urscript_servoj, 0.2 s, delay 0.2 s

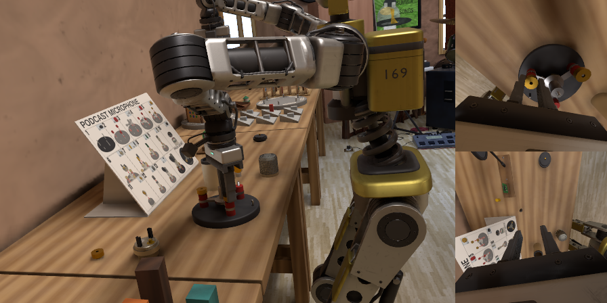R joints 120 56 -98 92 -75 108 -64, 441 -322 1146, 1 -5 -100, -99 -17 0, 37. L joints 102 45 -121 132 -99 68 -56, 308 159 889, 0 0 -100, 62 -79 0, 24. Torso joints 421. Base. Camera 29 1023 1256, 28 -92 -28, -96 -26 -13
servoj([2.1016, 0.9827, -1.7054, 1.5975, -1.3174, 1.8922, -1.1137]) # right
rq_move(169) # right
servoj([1.7817, 0.7900, -2.1168, 2.2970, -1.7259, 1.1796, -0.9797]) # left
rq_move(199) # left
set_torso([0.421])
set_base([0.000, 0.000, 0.0000])

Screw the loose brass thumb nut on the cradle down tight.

servoj([2.1015, 0.9822, -1.7057, 1.5964, -1.3176, 1.8918, -1.1146]) # right
servoj([1.8181, 0.7725, -2.1530, 2.2928, -1.7108, 1.1504, -1.8324]) # left
rq_move(222) # left
set_base([0.000, 0.000, 0.0005])
